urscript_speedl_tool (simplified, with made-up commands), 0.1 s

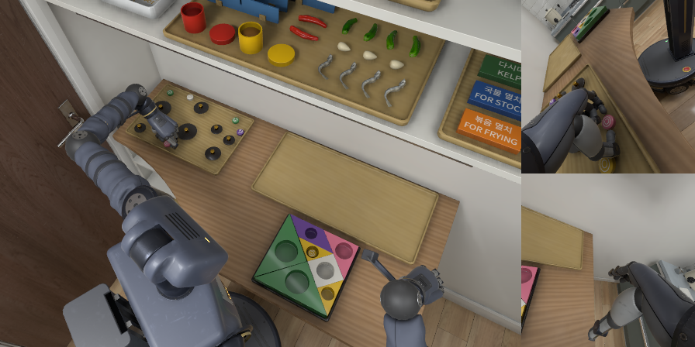R 316 966 249, 0 100 0, 84 0 55, 96, tips 15 -12 123, 21 106 124, 4 106 125, -13 107 122, -28 104 102. L -389 1216 860, 0 100 0, -80 0 60, 20, tips 16 -22 107, 17 -71 108, 6 -44 74, -10 -40 66, -21 -39 60. Base. Camera 2043, -3 86 51, 100 3 0

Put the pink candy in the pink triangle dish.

right: speedl(in_tool([0.000, 0.000, 0.000, 0.00, 0.00, 0.00]), a=5)
right: rq_move(0)
right: set_thumb([0.000, 0.000, 0.000])
right: set_index([0.000, 0.000, 0.000])
right: set_middle([0.000, 0.000, 0.000])
right: set_ring([0.000, 0.000, 0.000])
right: set_little([0.000, 0.000, 0.000])
left: speedl(in_tool([0.000, 0.000, 0.000, 0.00, 0.00, 0.00]), a=5)
left: rq_move(202)
left: set_thumb([0.000, 0.000, 0.000])
left: set_index([0.000, 0.000, 0.000])
left: set_middle([0.000, 0.000, 0.000])
left: set_ring([0.000, 0.000, 0.000])
left: set_little([0.000, 0.000, 0.000])
set_base([0.000, 0.000, 0.00])
